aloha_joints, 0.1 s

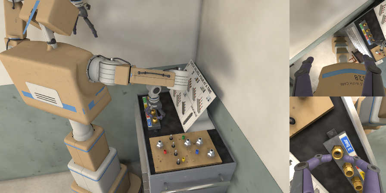R joints 65 65 -98 118 -67 -23 50, 252 -374 60, 0 0 -100, 0 100 0, 27, tips 0 -22 130, 0 21 131. L joints 167 -5 -128 87 -41 79 -79, 296 60 535, 0 0 -100, 0 -100 0, 126, tips 0 75 146, 0 -74 147. Torso joints 755. Base. Camera -552 -729 941, 69 36 -63, 42 -91 -6
[2.916, -0.079, -2.226, 1.520, -0.721, 1.371, -1.371, 1.00, 0.000, 0.075, 0.146, 0.000, -0.074, 0.147, 1.142, 1.131, -1.713, 2.067, -1.171, -0.410, 0.870, 0.21, 0.000, -0.022, 0.130, 0.000, 0.021, 0.131, 0.755, 0.000, 0.000, 0.000]

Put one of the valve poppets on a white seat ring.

[2.916, -0.079, -2.226, 1.520, -0.721, 1.371, -1.371, 1.00, 0.000, 0.075, 0.146, 0.000, -0.074, 0.147, 1.165, 1.138, -1.702, 2.091, -1.205, -0.393, 0.895, 0.21, 0.000, -0.022, 0.130, 0.000, 0.021, 0.131, 0.755, 0.000, 0.000, 0.000]
